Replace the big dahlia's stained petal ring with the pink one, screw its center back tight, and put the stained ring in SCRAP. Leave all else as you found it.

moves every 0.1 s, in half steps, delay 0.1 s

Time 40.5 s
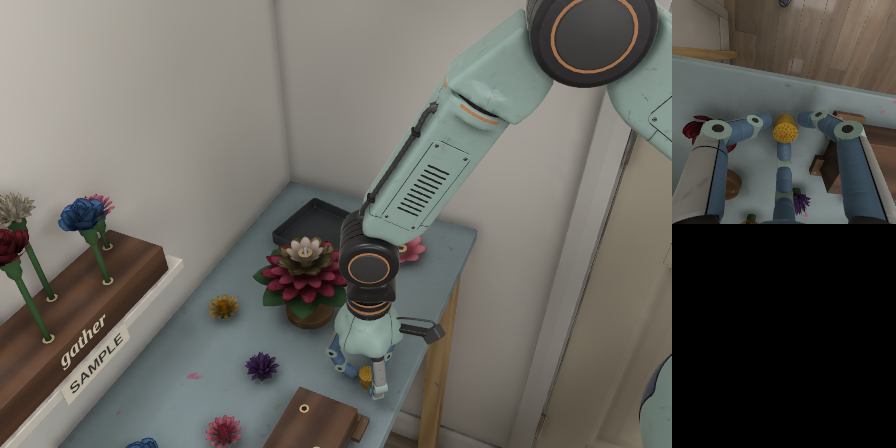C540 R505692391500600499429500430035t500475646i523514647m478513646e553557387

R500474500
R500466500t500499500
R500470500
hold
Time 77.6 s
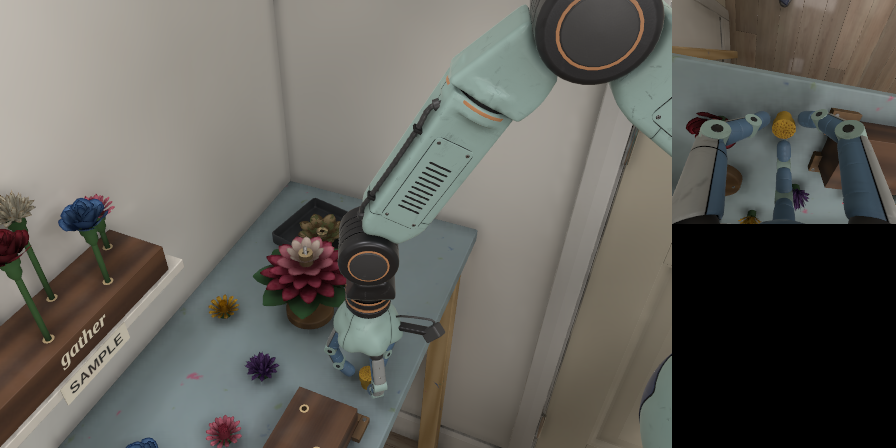C540 R505691390500600500429500430037t500473647i523513646m477513647e554556387

R501502502
hold
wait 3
Rt500506500i496498500m505497500
hold
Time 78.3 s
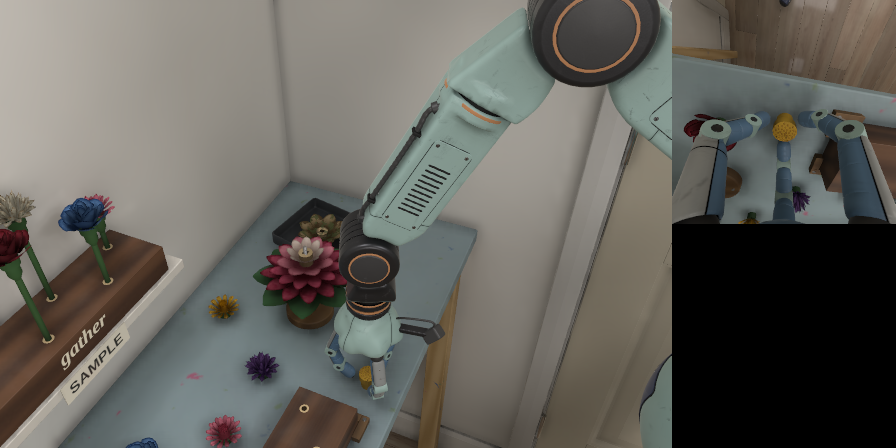C540 R505691390500600500429500430037t500473647i523513646m477513647e554556387

Rt500506500i496498500m505497500
Rt500506500i496498500m505497500
Rt500506500i496498500m505497500
R500498500t500501500i498499500m505497500
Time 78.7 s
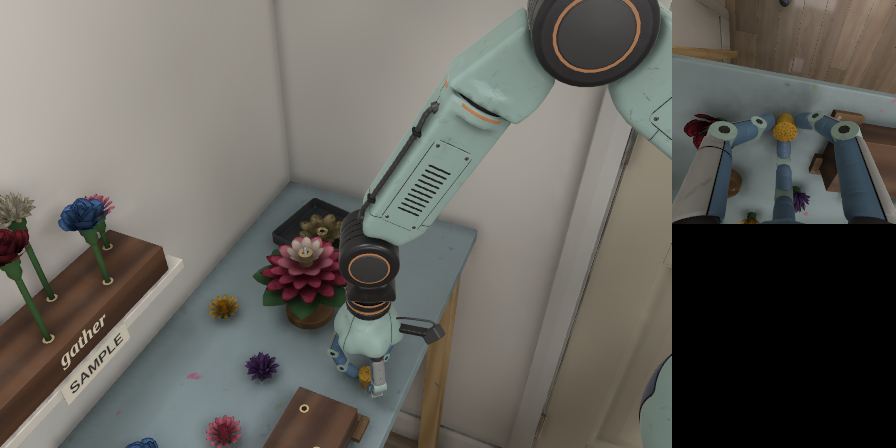C540 R505691390500600500429500430026t500480647i519511647m482510647e554556387

R500484500t500506497i492495497m509495496
R500466500t500512493i484490491m516491490
R496436505500496500500t500516492i481489489m519489488
R492412513500482500500t500512494i484491491m515492491
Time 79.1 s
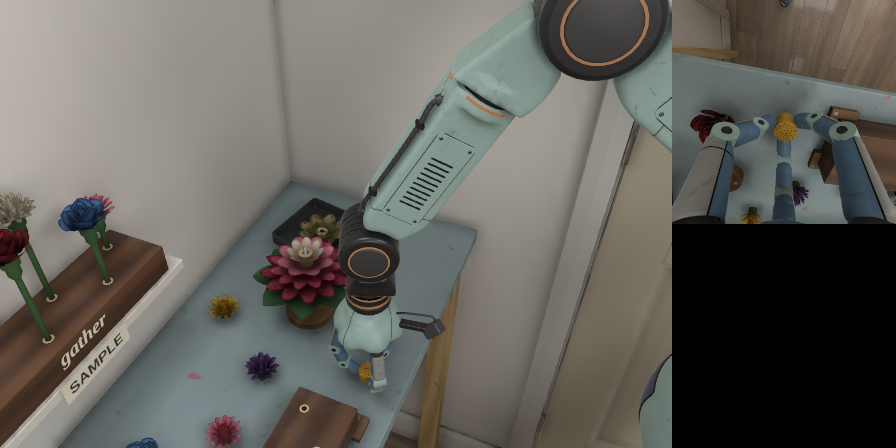C540 R505687391500600500429500430023t500482647i519511647m484509647e556554387

R483398527500448500500
R474400543499412498500t500513494i483490491m516491491
R465412557500398497500t500515493i481489489m519489489
R456422566502394499500t500517491i479488487m521488487
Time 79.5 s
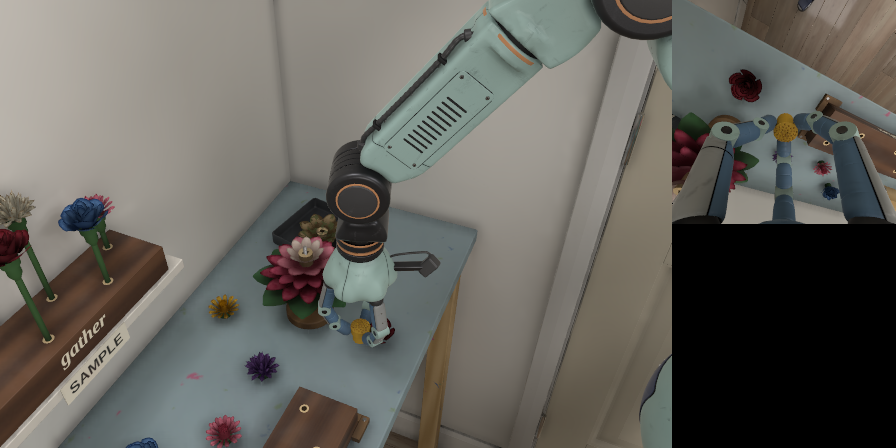C540 R502667396500600500459500409022t500482646i518510646m484509646e565545387

R451436575500394500500
R447450583500396500500t500516492
R446468589503402500500
R448486585503416500500
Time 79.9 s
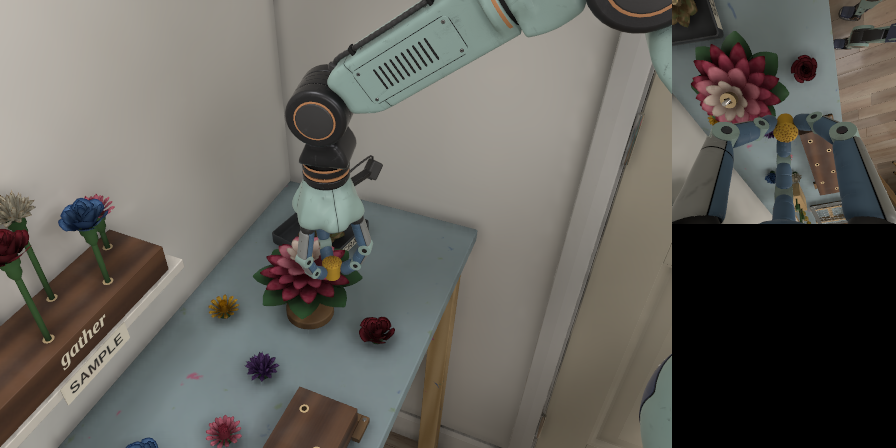C540 R491652412500600499537499407021t500483646i518511646m484509646e564547393

R461506563500450500500
R475518538500482500500
R489514515
R496506505
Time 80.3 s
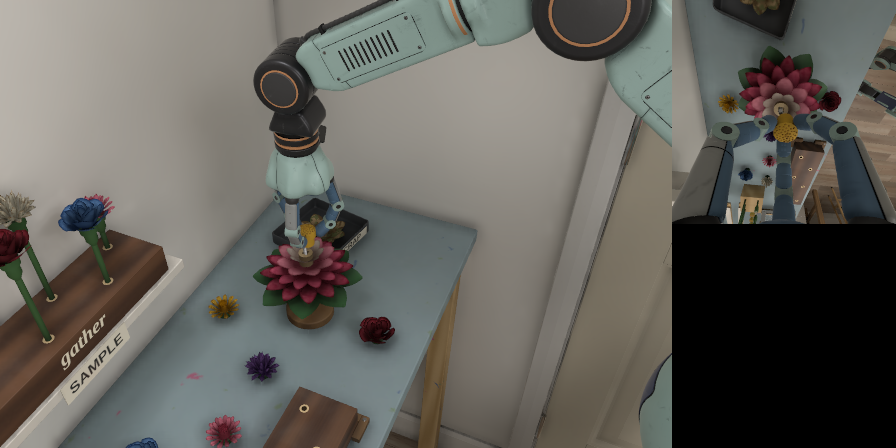C540 R482652426501600499570499429021t500483646i518511646m484509646e558557399

hold
R500500500501500502500
hold
hold
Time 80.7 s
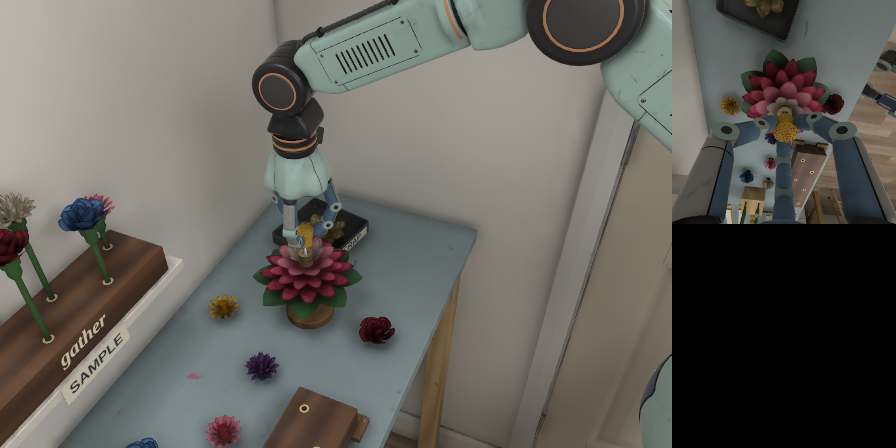C540 R482653427500600500570500429021t500483646i518511646m484509646e557557399

R500506500
R500510500500500497500
R500510500
R497508500
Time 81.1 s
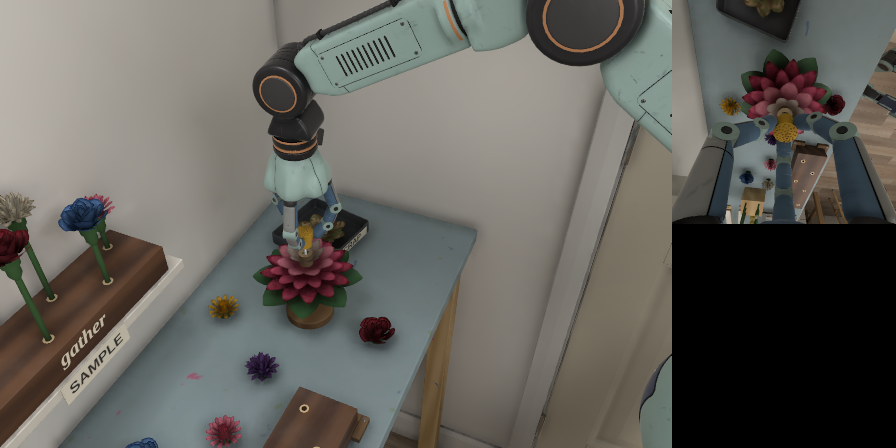C540 R482654427501600500570500429021t500483646i518511646m484509646e557558399

R498508501
R500510500
R500510500
R500510500500504500500
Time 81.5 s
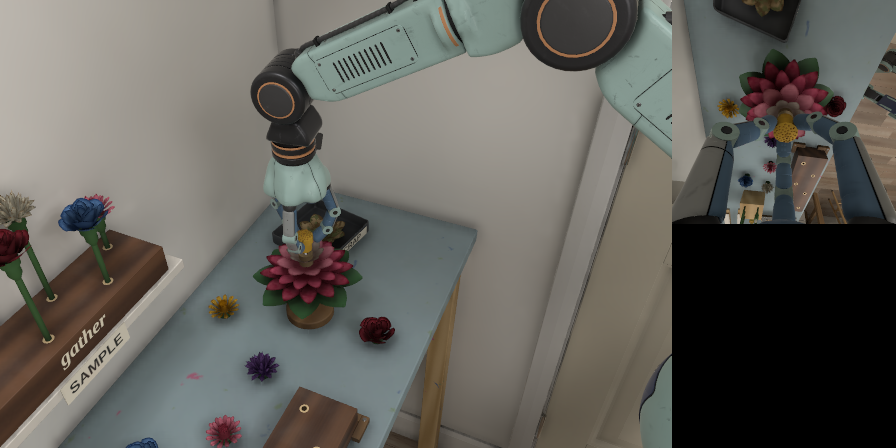C540 R482656427501600500570499429021t500483646i518511646m484509646e556559399

R502506499498518501500i480487488m521489487
R502502499498536501500
R504502499500570500500
R504502499501600502500
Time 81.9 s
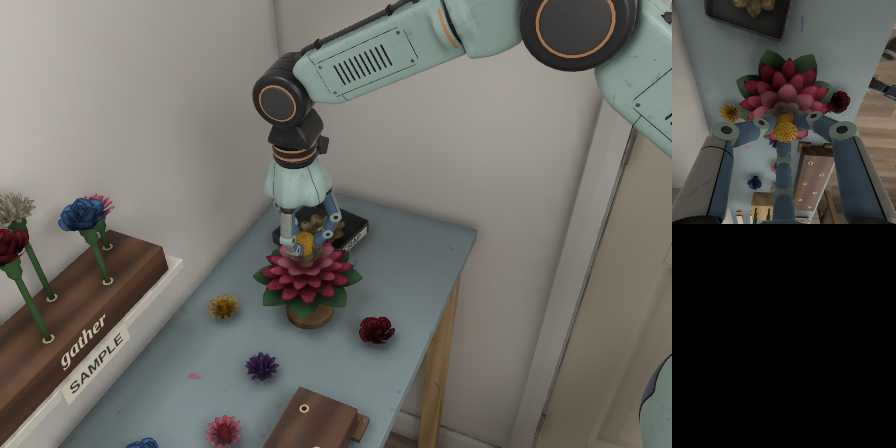C540 R482657427501600500560499420021t500482646i518510646m485509646e556559400

R503502498501616502500
R503502498500618500500
R503502498497620500500
R503502498498618501500
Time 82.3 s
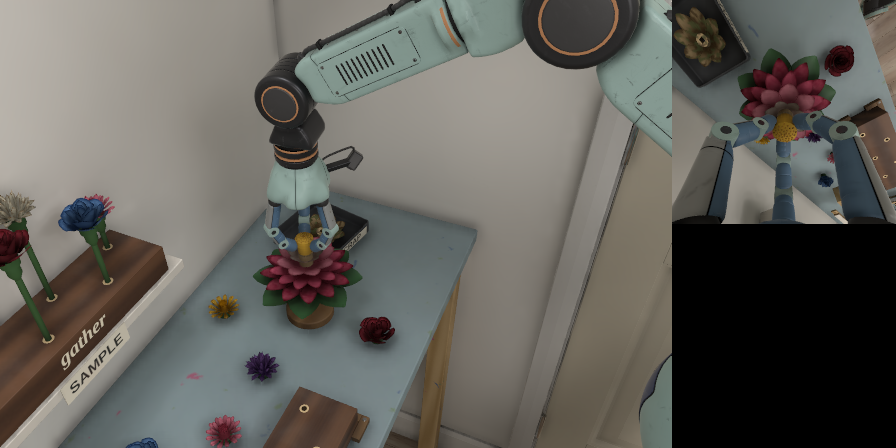C540 R482657427500600500473500404021t500482646i518509646m484508646e556559400

R502502496500616500500
R502502496499616498500
R502502496498620501500
R502502496498618501500
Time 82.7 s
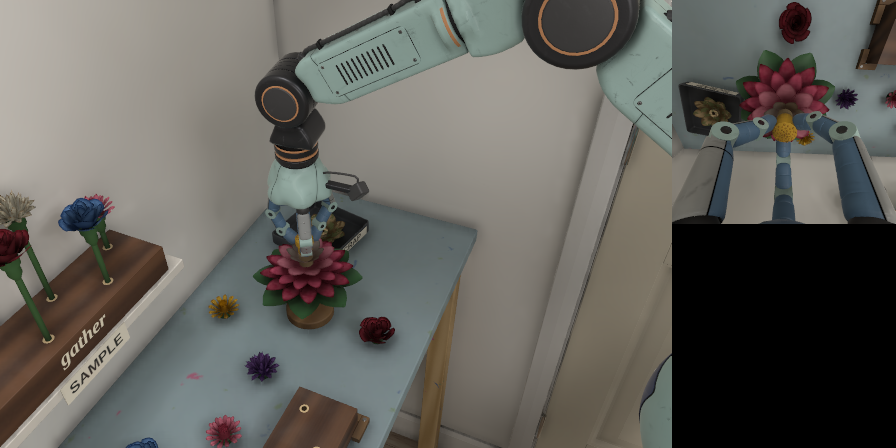C540 R482657427500600500414500448021t500482646i518510646m484508646e556559400

R499502496500616500500
R499502496500620500500
R499502496498618501500
R498502497498616501500
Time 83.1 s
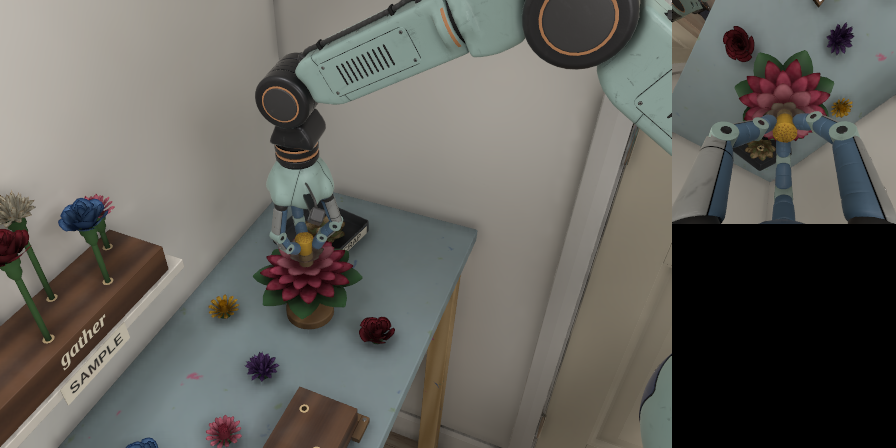C540 R482657427500600501406500534021t500482646i518510646m484508646e557559399

R498502497498618501500
R498502497500618500500
R499502498500618500500
R497502500500618500500
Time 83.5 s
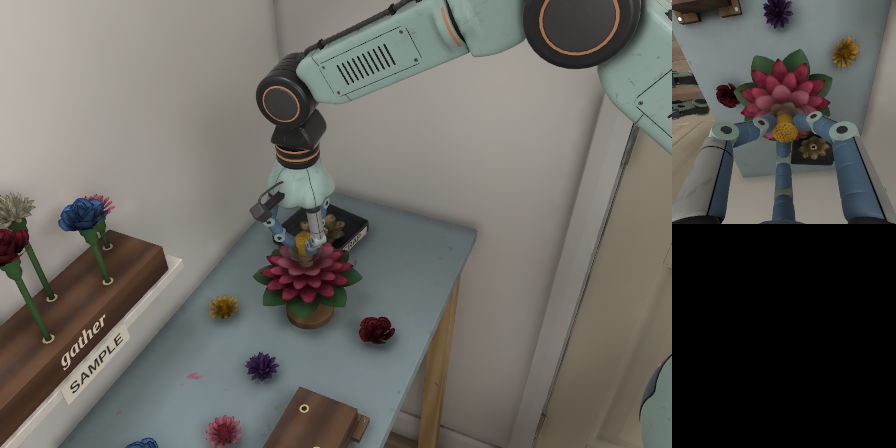C540 R483657427500600500465500594021t500482646i518510646m484509646e556559400

R497502500500620503500
R497502500501616502500
R498502501500618500500
R498502501500616500500
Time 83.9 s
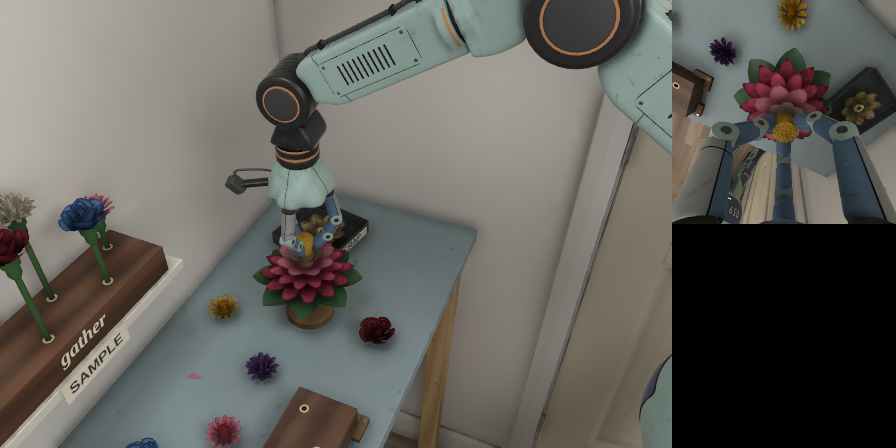C540 R482657427500600500550500587021t500482646i518510646m484509646e556559399

R500502500500618500500
R500502500501608502500
R501502502500566500500
R501502502500526500500
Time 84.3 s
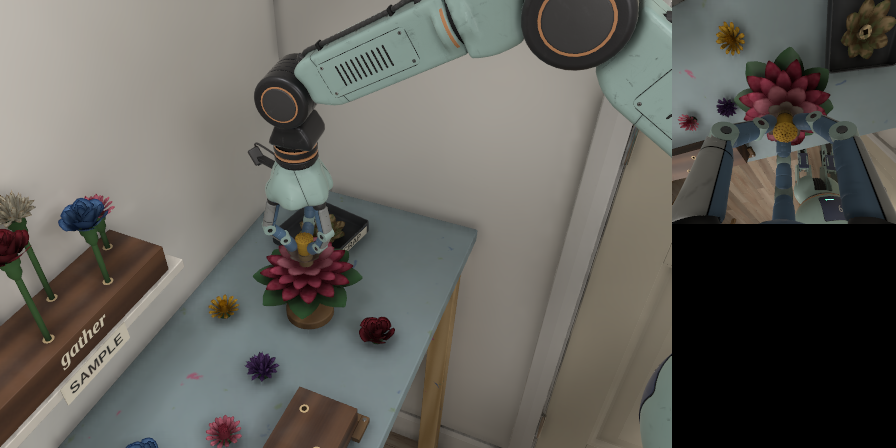C540 R482657427500600500598500520021t500482646i518510646m484509646e556559399

hold
hold
Rt500513495i484491492m516493492
R501500502500496500500t500504499i494497498m506497498
R501500502500486500500t500499500i501500500m499500500
